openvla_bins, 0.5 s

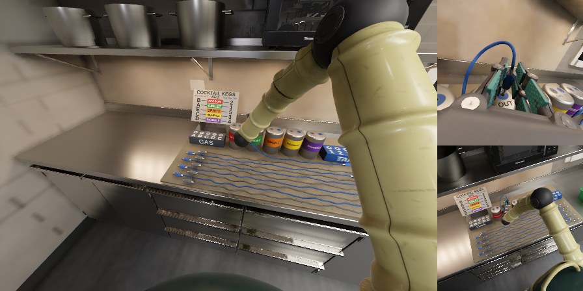R 244 -147 843, 57 -49 67, 82 35 -45, 18. Base. Camera 603, 0 -80 -60

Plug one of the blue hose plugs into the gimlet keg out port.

128 137 134 128 128 128 1 128 128 128
